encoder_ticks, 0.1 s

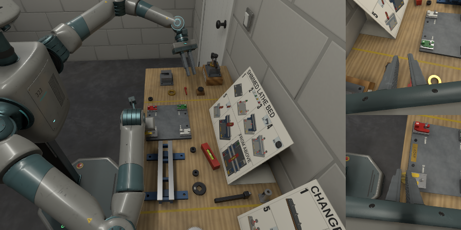R joints 63 36 -67 131 -103 76 -1, 444 -3 54, 0 54 -84, 100 0 0, 11. L joints 111 55 -123 85 -37 50 -64, 700 296 141, 23 -65 -73, -94 -34 1, 23. Torso joints 631. Base. Camera 545 -615 769, 4 70 -72, 100 -6 0
2763,2454,1288,3542,881,2912,2038,11,3315,2672,646,3020,1631,2614,1317,23,631,0,0,2048

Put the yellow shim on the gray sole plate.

2752,2453,1285,3524,873,2900,2018,0,3315,2672,646,3020,1631,2614,1317,23,631,0,0,2048
